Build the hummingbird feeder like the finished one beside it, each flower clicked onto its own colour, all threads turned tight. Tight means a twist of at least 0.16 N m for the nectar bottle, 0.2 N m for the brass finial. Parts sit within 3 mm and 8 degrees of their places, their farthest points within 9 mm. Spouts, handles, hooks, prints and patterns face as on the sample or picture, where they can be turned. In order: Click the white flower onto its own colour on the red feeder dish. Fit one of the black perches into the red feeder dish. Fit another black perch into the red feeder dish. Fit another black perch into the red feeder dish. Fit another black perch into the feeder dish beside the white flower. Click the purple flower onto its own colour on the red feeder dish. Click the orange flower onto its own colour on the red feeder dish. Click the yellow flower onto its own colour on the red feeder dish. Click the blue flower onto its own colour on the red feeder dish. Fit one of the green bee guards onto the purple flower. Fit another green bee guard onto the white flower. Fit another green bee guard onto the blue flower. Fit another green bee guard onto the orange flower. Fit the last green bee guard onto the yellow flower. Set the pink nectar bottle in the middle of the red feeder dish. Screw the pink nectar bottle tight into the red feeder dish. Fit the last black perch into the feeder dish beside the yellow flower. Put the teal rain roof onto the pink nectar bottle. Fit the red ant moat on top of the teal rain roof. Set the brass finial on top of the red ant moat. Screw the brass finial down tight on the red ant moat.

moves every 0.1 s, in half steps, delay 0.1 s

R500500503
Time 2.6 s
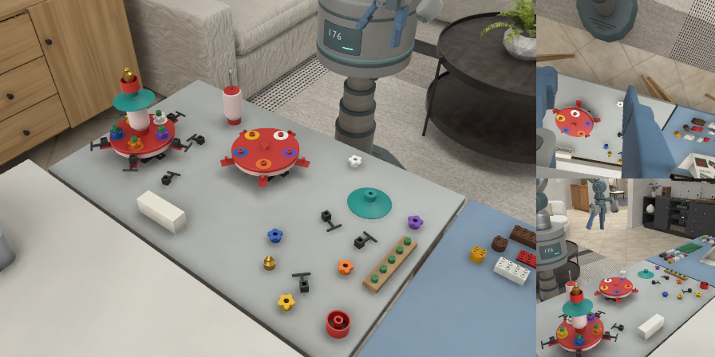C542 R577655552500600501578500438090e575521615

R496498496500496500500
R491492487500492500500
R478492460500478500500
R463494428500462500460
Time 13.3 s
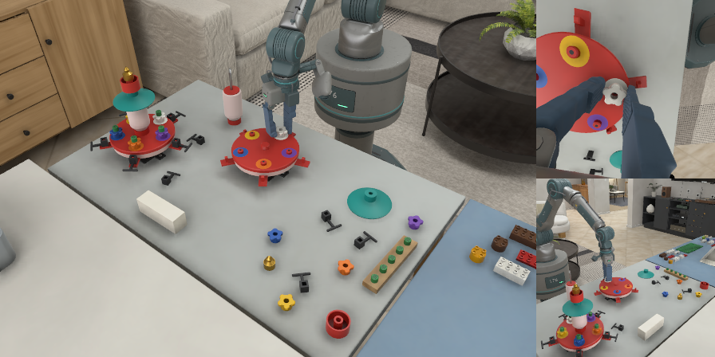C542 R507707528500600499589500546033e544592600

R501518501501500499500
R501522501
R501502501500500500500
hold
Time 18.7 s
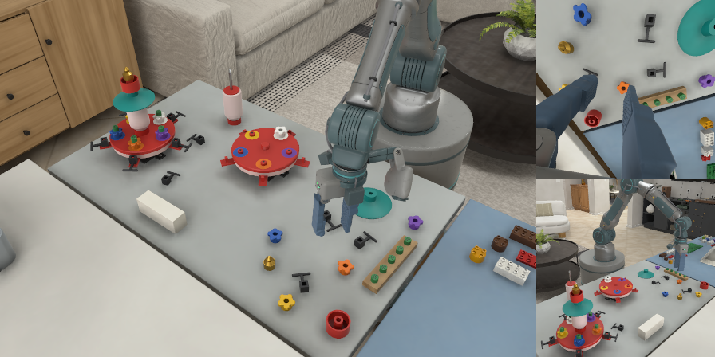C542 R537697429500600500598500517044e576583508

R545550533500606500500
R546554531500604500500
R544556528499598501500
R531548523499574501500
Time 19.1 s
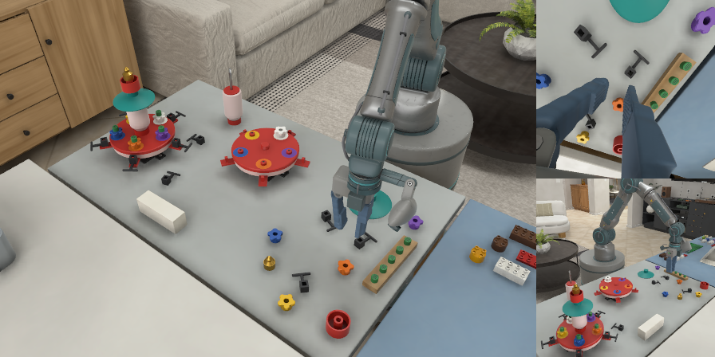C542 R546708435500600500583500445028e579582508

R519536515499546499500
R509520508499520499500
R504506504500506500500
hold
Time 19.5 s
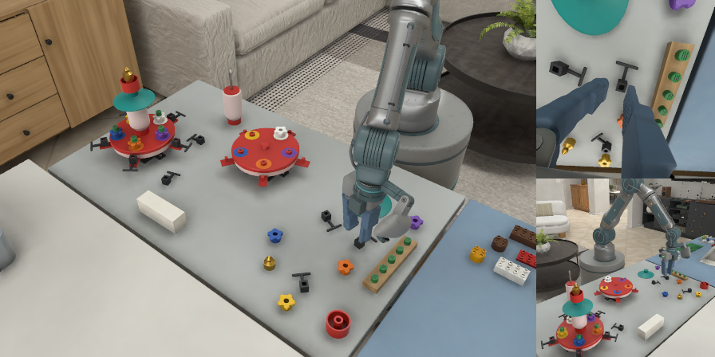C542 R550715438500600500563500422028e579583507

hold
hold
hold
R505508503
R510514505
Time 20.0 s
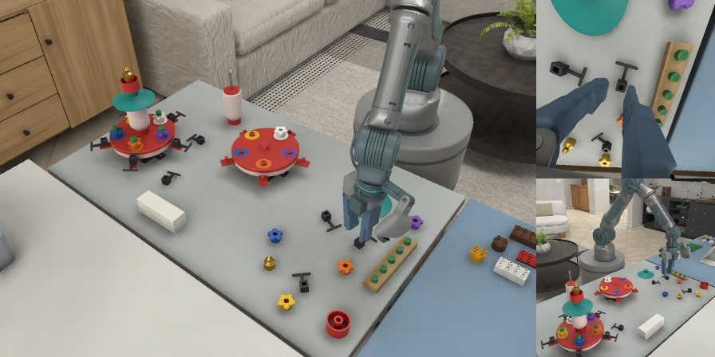C542 R550714438500600500563500422028e580583507

R510518505
R507518505
R503520503
R500522503
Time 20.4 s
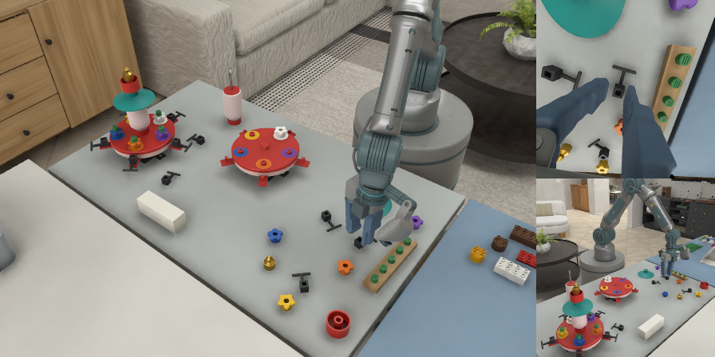C542 R552718438500600500563500422028e579584505

R500522503
R501520504
R500514506
R500508506500502500472
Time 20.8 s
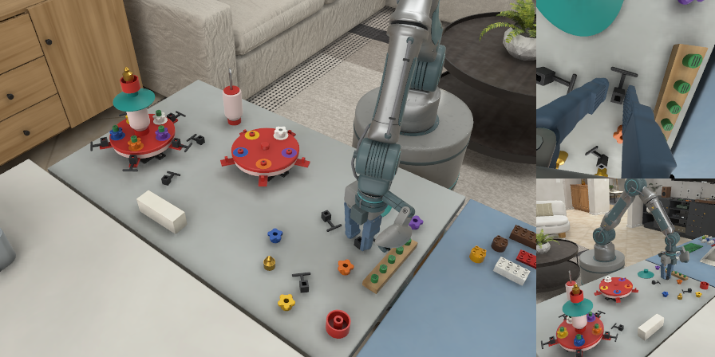C542 R551722439500600500563500422028e578586503

R498502504
hold
hold
hold
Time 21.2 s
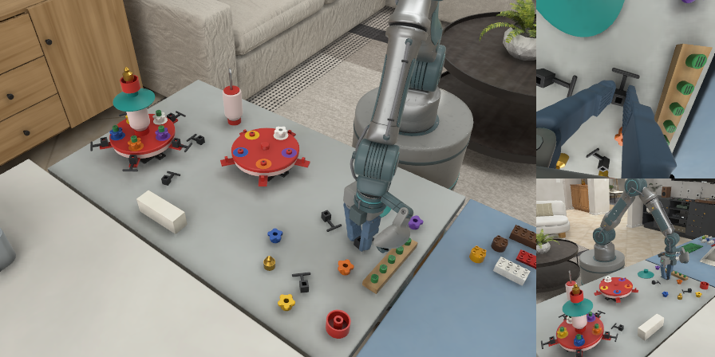C542 R551723439500600500562500422018e578586502

hold
R501498504
R496486511500504500500
R490474525500510500500
R474464558499526499500
R459462587500540500500
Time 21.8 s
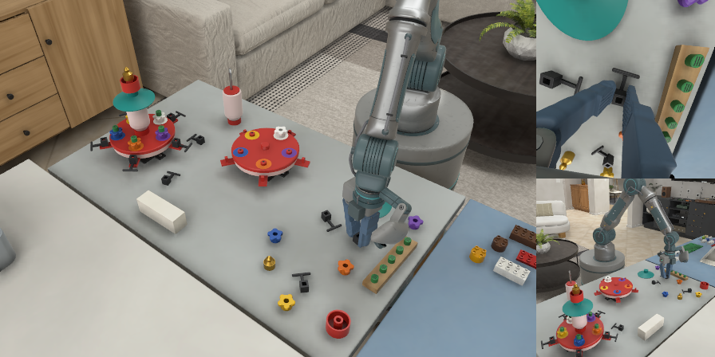C542 R550720441500600500560500420017e578584505

R448462604500550500500
R446468611501552501500
R445472613501554501500
R445474613503554500500
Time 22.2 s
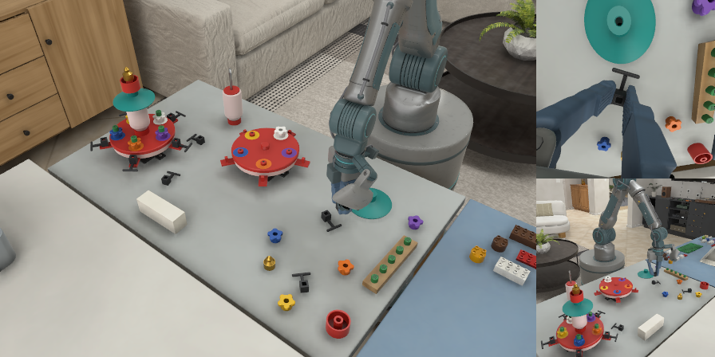C542 R540712461501600499530499404017e577577521

R443476614503554500500
R445480616503554500500
R446484611501552501500
R453490601501546501500
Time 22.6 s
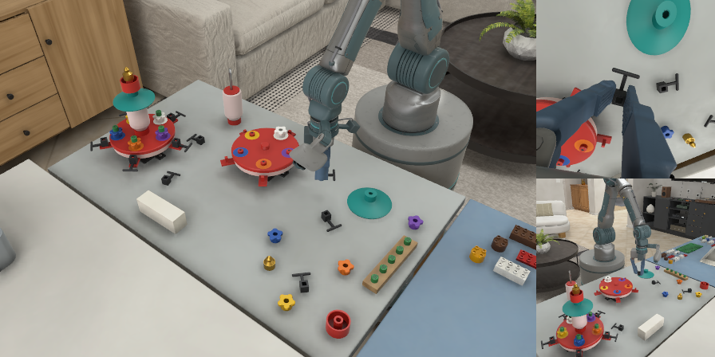C542 R527707484501600499490499401017e578572535

R466498573504534502500
R480506544504520502500
R492506518
R498502507500502500500
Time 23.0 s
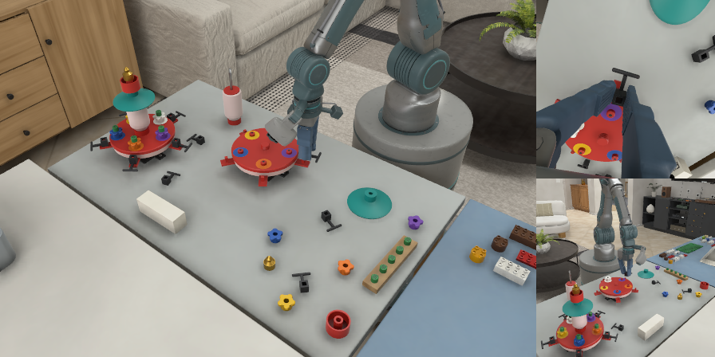C542 R519706500500600500465500406017e577572541

hold
R501500501500500500500
hold
R501502501
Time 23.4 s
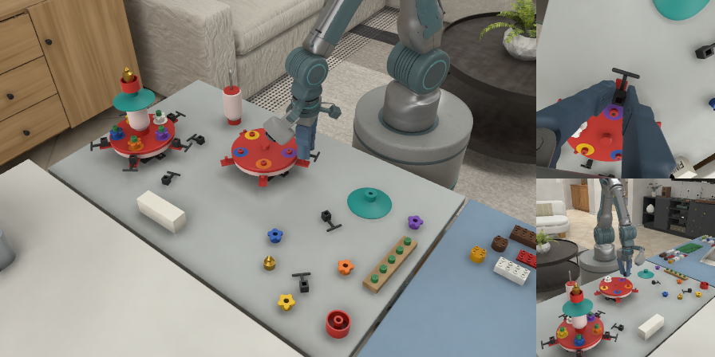C542 R519706500500600500464500407017e577572541

R501506501
R503510503500498500500
R501512504
R501512504
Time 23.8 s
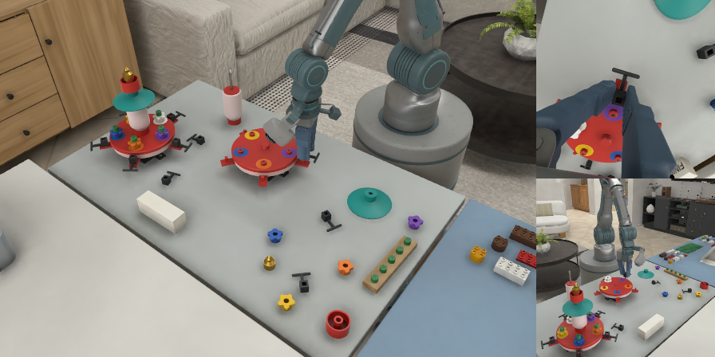C542 R519707500500600500464500407017e576572540

R501510501
R501510501
R501510501
R500514503
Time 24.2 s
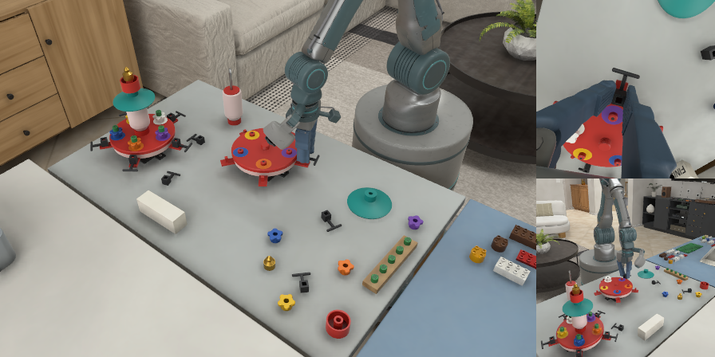C542 R519709500500600500465500406017e575572539

R500514503
R500514503
R501516501
R501516501
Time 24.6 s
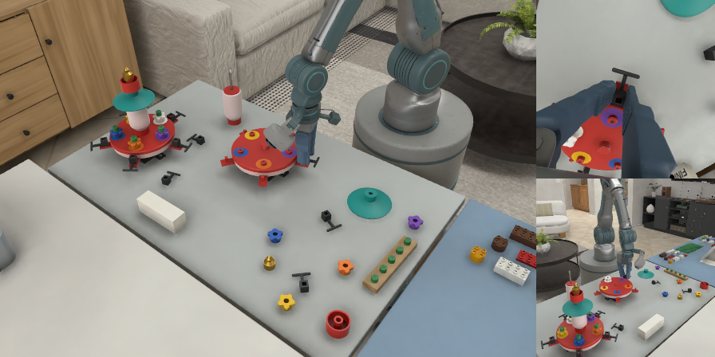C542 R519711501500600500465500406017e573573538

R500516503
R500516503
R500516503
R500520503
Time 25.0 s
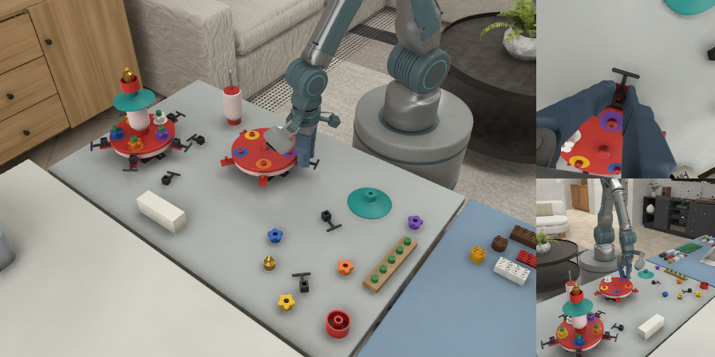C542 R519713501500600500465500406017e572573538

R501502501
hold
hold
hold
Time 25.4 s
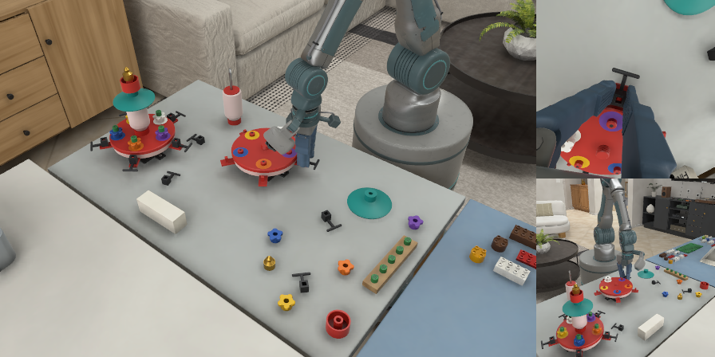C542 R519713500500600500465500406017e572573538

hold
hold
R500502503499500501511
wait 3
R503494500
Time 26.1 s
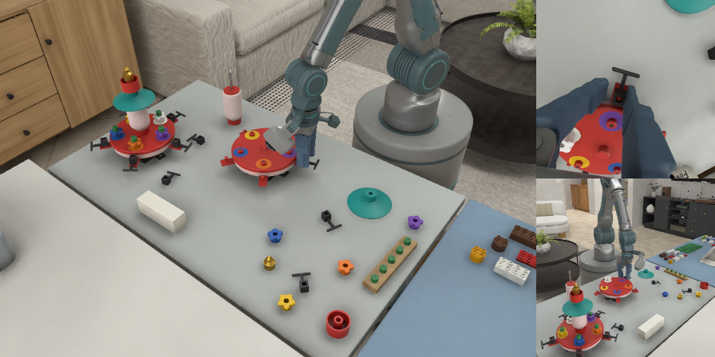C542 R519713501500600500465500406029e572573538

R501480499
R503466492500504500500
R507458472500514500500
R513462446500526500500
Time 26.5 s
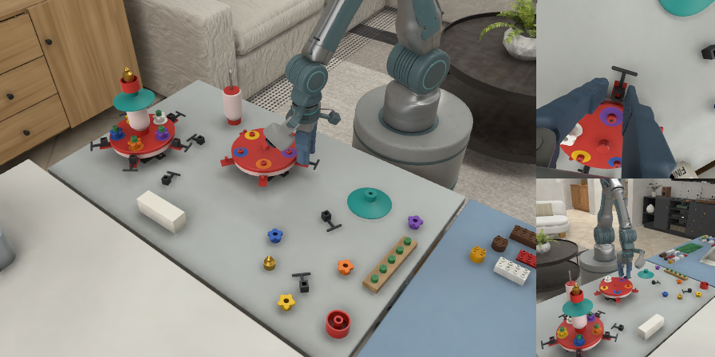C542 R519709500500600500464500407029e575572539

R522482416500542500500
R526506397499552499500
R527522391499556499500
R528532395499556499500
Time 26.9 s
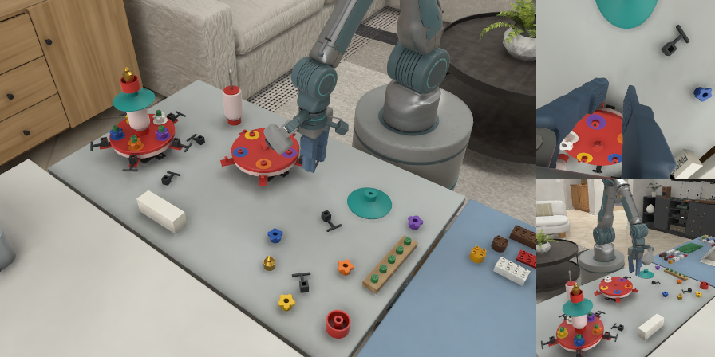C542 R523705483500600500439500421029e576573534

R526538402497552500500
R522538416497544500500
R515534444497530500500
R507526472499516501500
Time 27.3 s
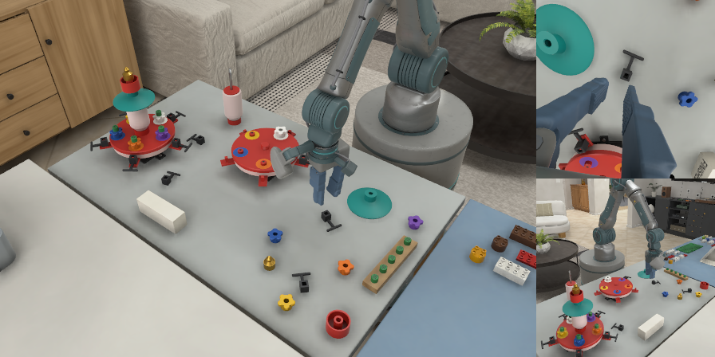C542 R528712463500600501414501449029e572578520

R503512492
hold
hold
hold
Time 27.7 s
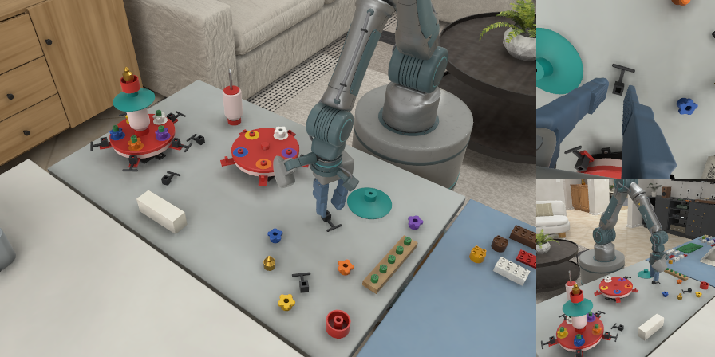C542 R529715459500600501411500455029e571580516

R501510501
R504518502499498499500
R504524502
R503524503
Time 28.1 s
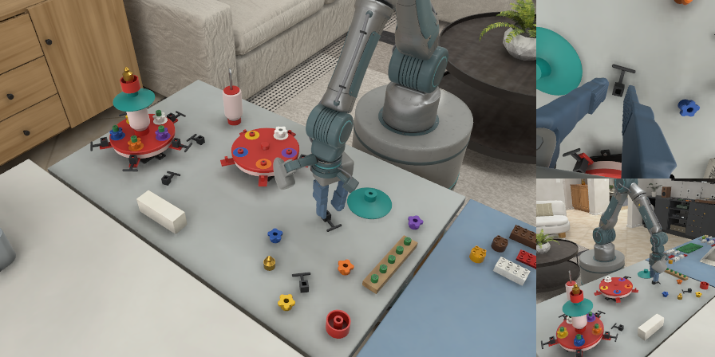C542 R529717459500600500411500455029e570581515

R503522503
R501518501
R504514502
R505508503500500500472
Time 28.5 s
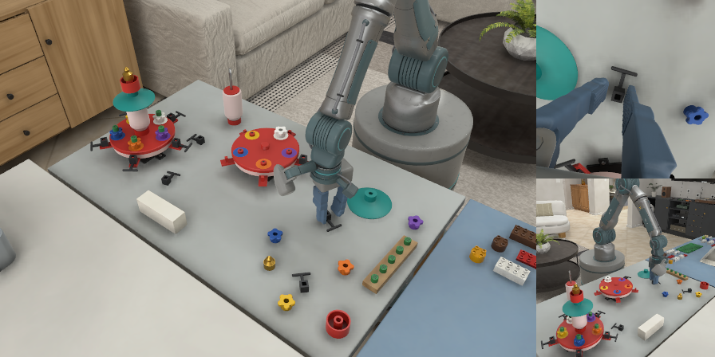C542 R529721459500600500411500454029e568583513

R505504503
hold
hold
hold
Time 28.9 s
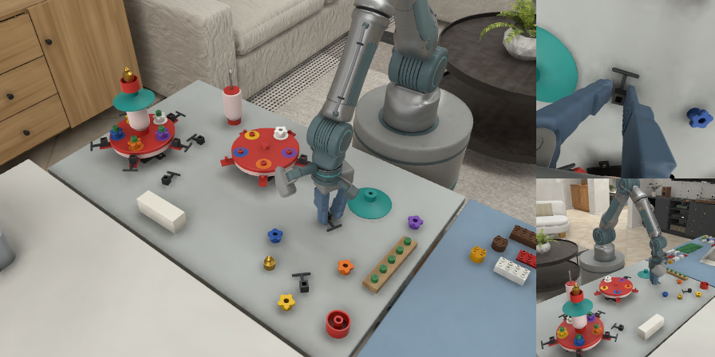C542 R530723459500600500411500454018e568583513

hold
R500498503
R495486507499502501500
R487472512499506501500
R463460527500516500500
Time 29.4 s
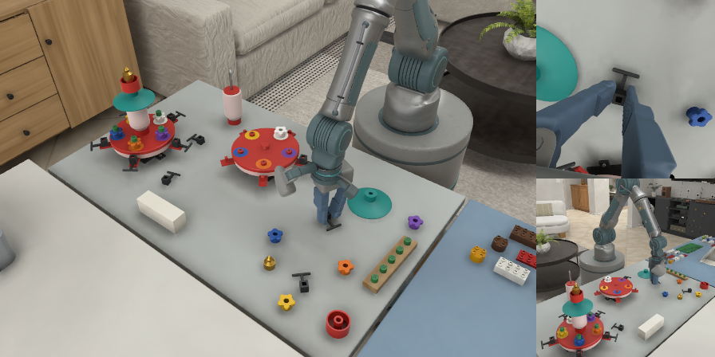C542 R529722459500600500411500455017e569582514

R438454544501524499500
R419454556500530500500
R411458563501534501500
R410464564501534501500
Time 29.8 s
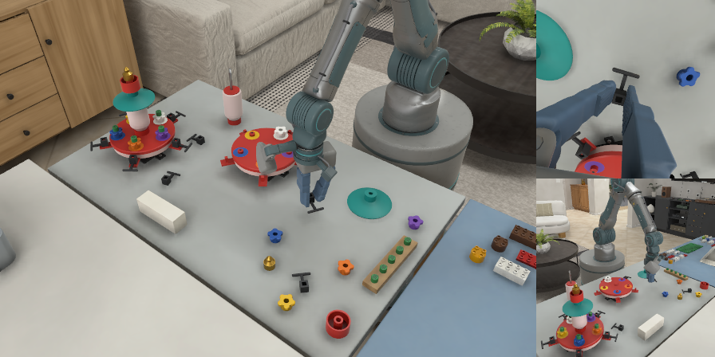C542 R517712467501600499405501470017e567580521

R410470564501534501500
R413480561501534501500
R420492557501532501500
R445506541501522501500
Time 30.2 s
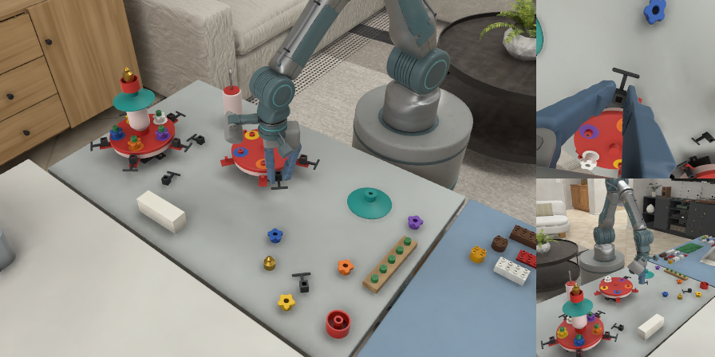C542 R498706479501600499400501495017e561580528

R473516521501510501500
R493514507501504501500
hold
hold
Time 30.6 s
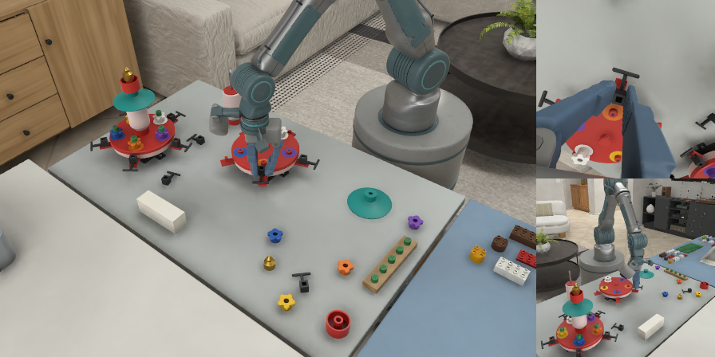C542 R489707485500600500400500506017e556582529

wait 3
R504500502
R506500500
hold
hold
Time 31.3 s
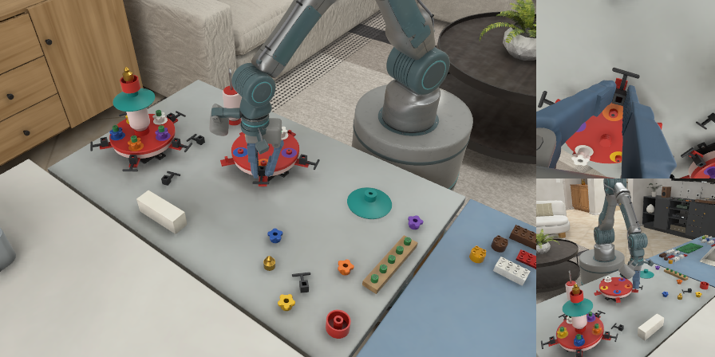C542 R490708485500600500400500506017e556582529

hold
R501502501
R503504500500498500500
R504508499
R504510499500498500500
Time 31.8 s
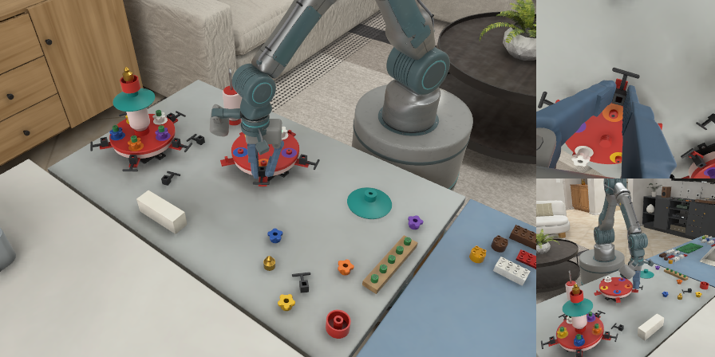C542 R490708484500600500400500505017e556582529

R503510500
R501510501
R503512503
R503512503
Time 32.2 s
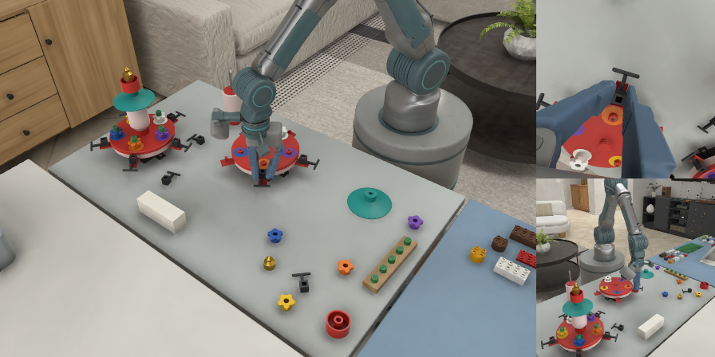C542 R490710484501600500400501504017e555582528

R504514502
R504516502
R503518503
R503516503
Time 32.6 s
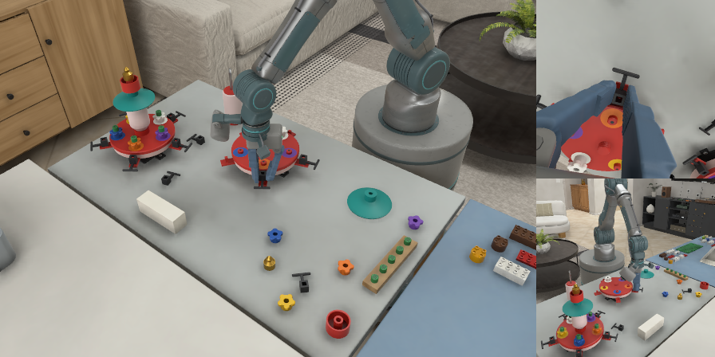C542 R490711484500600500400500504017e554583527

R504516502
R504516502
R504520502
R504524502
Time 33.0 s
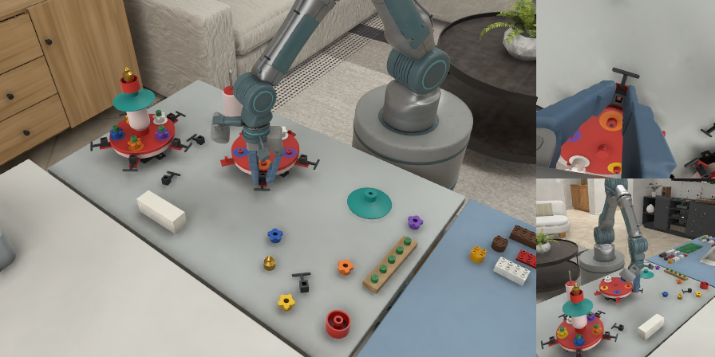C542 R490713484500600500400500504017e554584527

R503502500
hold
hold
hold
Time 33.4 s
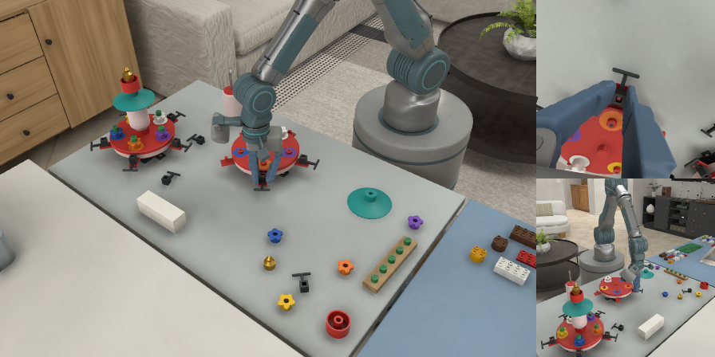C542 R490713484501600500400501504017e554584527

hold
hold
R503502503499500501511
hold
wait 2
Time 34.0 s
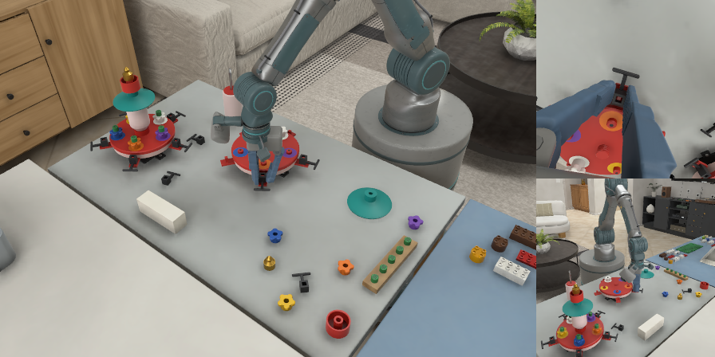C542 R490713484500600500400500504025e554583527

hold
hold
R504494502
R501476501
R503460492
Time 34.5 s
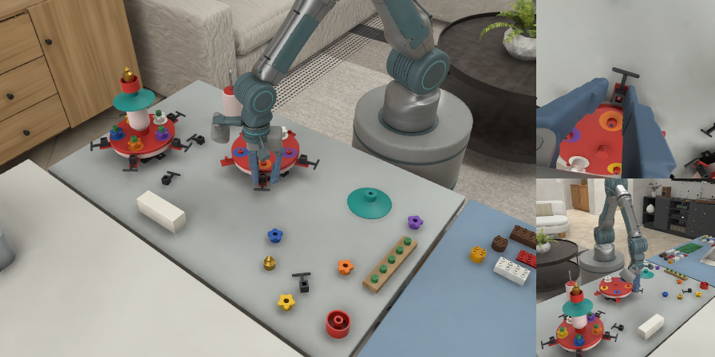C542 R490713484500600500400500504029e554583527

R509452471500498500500
R519458440500496500500
R530476407500494500500
R537494385500494500500
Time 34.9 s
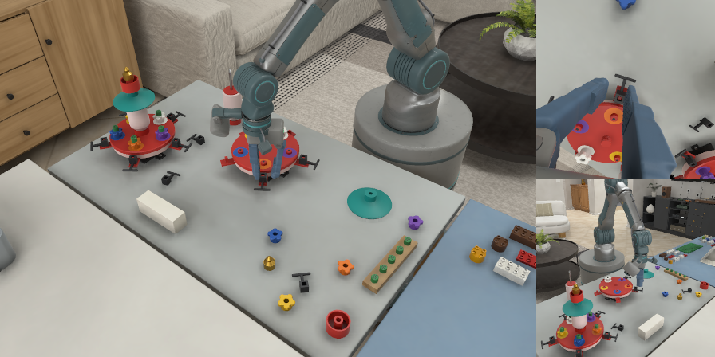C542 R492704478500600500400500503029e558581527

R539508375500494500500
R537514376500494500500
R539520378499492499500
R540524379497492500500
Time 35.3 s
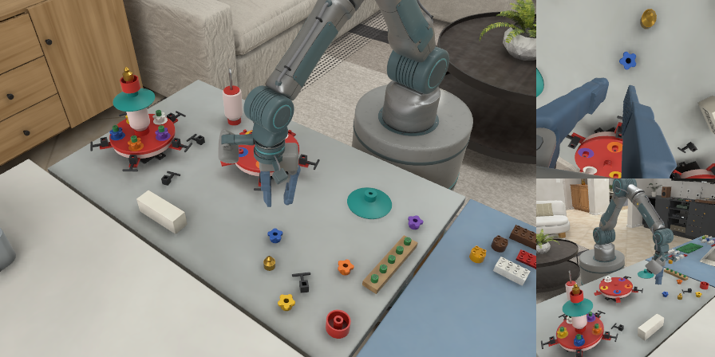C542 R499704452500600501400500498029e559586514

R540526379497494500500
R537528382497494500500
R535532386497494500500
R530532404497494500500
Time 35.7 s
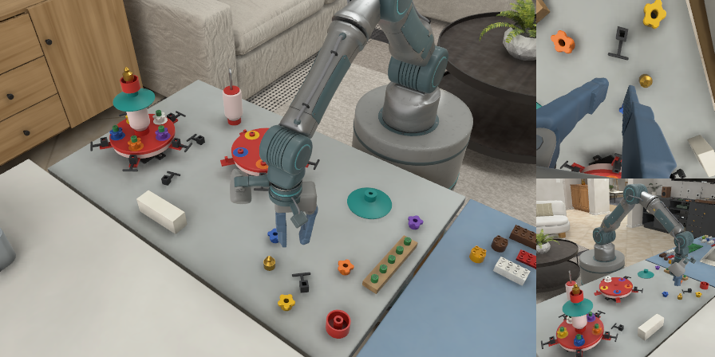C542 R508709426500600501400500493029e559596499

R521528436
R511520467497498500500
hold
R501502499
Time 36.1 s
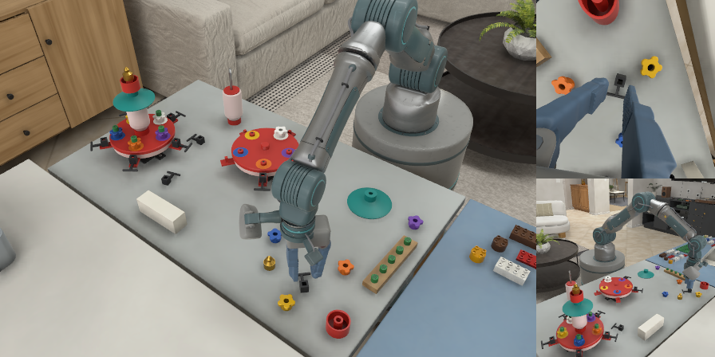C542 R512715411500600501400500490029e559605488

R500500503
hold
R501504501
R503510500500498500500
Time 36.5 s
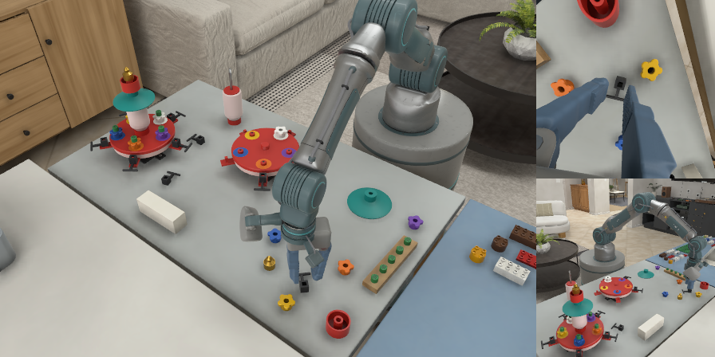C542 R513715411501600500401501490029e559605488

R504518499
R503522500
R503524503
R503522503
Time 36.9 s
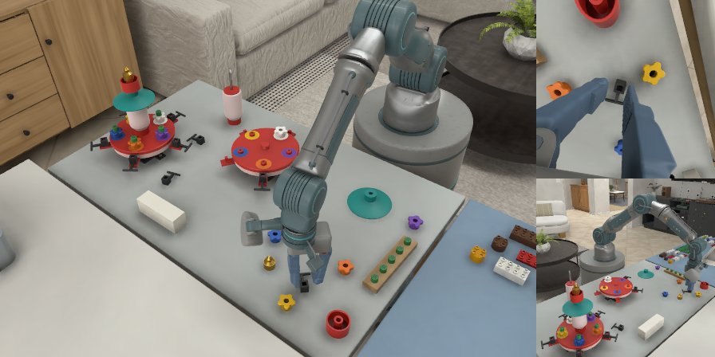C542 R513718410501600500401501489029e559607487

R503518503
R505510503499500501500
R505506503499500501472
hold
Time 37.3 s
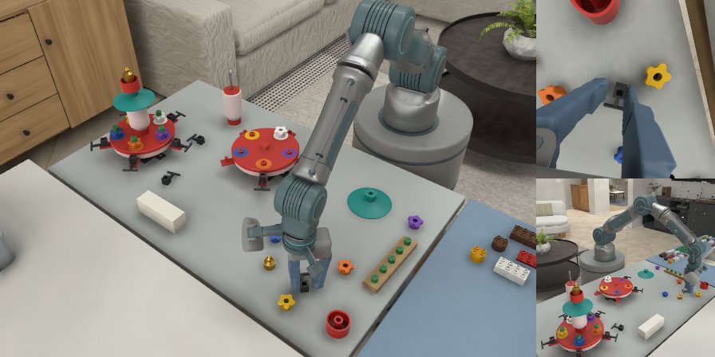C542 R513722410500600500401500489029e558608486

hold
hold
hold
hold
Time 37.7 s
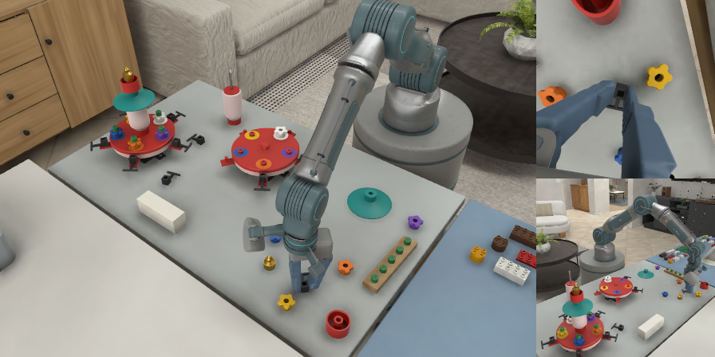C542 R514722410500600500401500489017e559608486

R500494506500498500500
R498480513500496500500
R490464528500488500500
R475454559500470500500
R461452585500456500500
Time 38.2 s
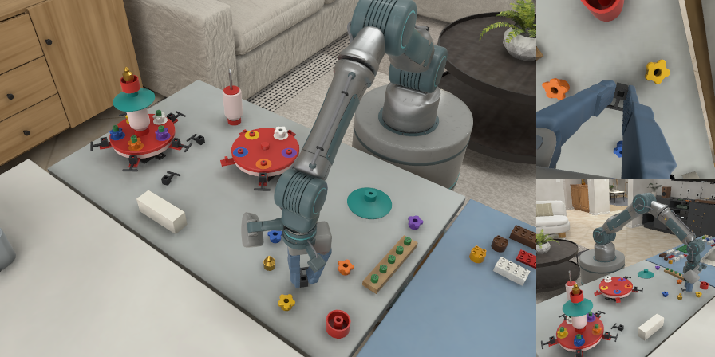C542 R513718412500600500401500485017e559605489

R453458601500450500500
R450466606501446501500
R449472609501444501500
R449474609503444500500
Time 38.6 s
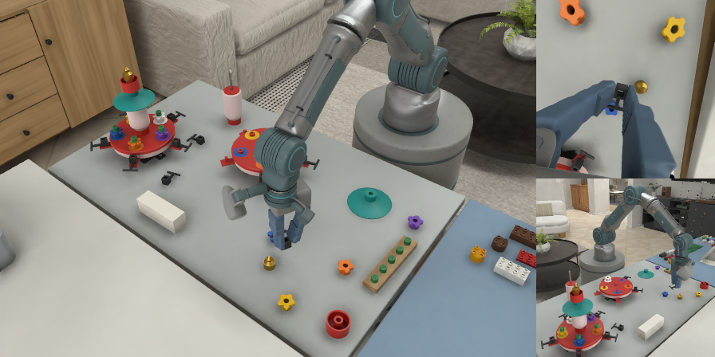C542 R503710432500600499413500451017e557594502

R448476610503444500500
R448480610501442501500
R451484610501442501500
R451486610503442500500
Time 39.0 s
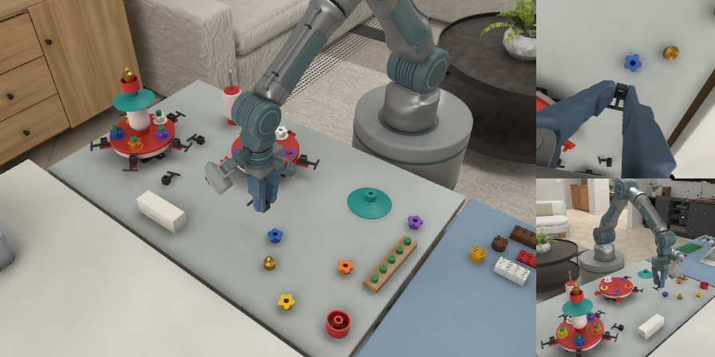C542 R491704455500600499441499419017e555588515

R448488610503442500500
R448492610501442501500
R449496612501442501500
R451502610501444501500
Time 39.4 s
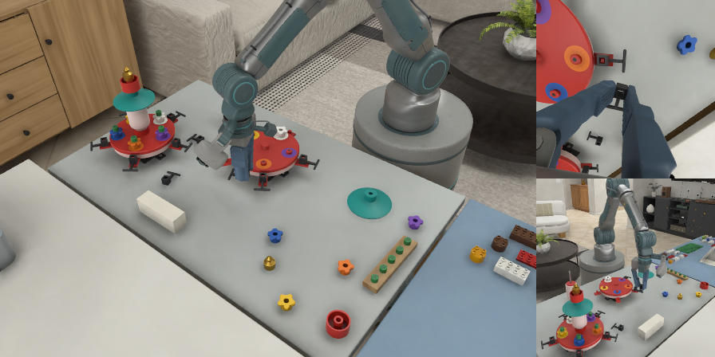C542 R479702478500600499480499402017e551585526

R453514603503446500500
R461522588503452500500
R475530557501468501500
R490526528501486501500
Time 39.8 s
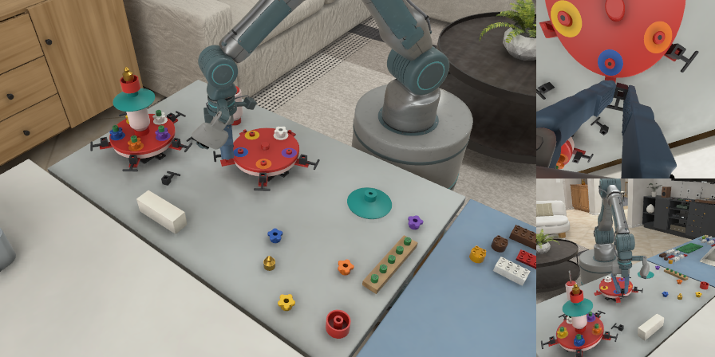C542 R468704499501600500519500402017e546586534

R499516508
R501504501500498500500
R503500500
hold
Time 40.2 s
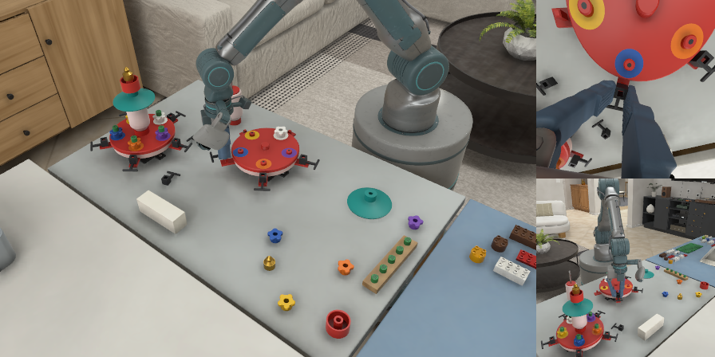C542 R467708503500600500525500403017e544587535

hold
R504502499500498500500
R504506499501496501500
R503508500
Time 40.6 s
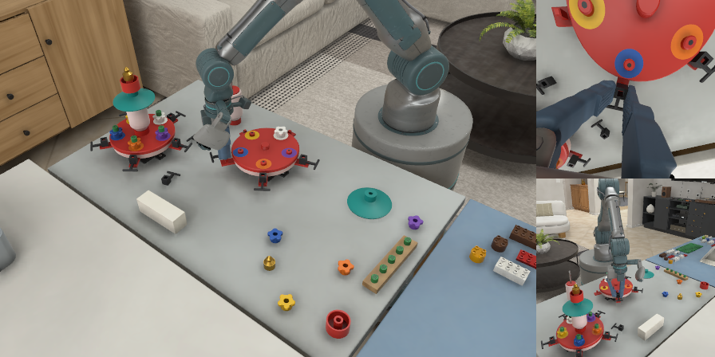C542 R467708502500600500526500404017e544587535

R504510502
R504510502
R503512500
R501512501
